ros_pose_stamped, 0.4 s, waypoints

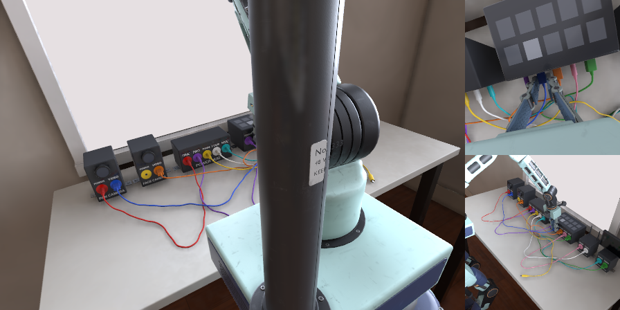R 577 -238 842, 26 -1 -97, -1 -100 1, 19. Base. Camera -217 245 1303, 79 -36 -50, -46 -88 -10
pose: {position: {x: 0.5769, y: -0.2380, z: 0.8424}, orientation: {x: 0.991, y: -0.005, z: 0.131, w: 0.005}}
gripper: {position: 0.0187}
base: {forward: 0.0000, left: 0.0000, turn_left: 0.000}

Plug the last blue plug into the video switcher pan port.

pose: {position: {x: 0.5767, y: -0.2381, z: 0.8424}, orientation: {x: 0.991, y: -0.005, z: 0.130, w: 0.005}}
gripper: {position: 0.0337}
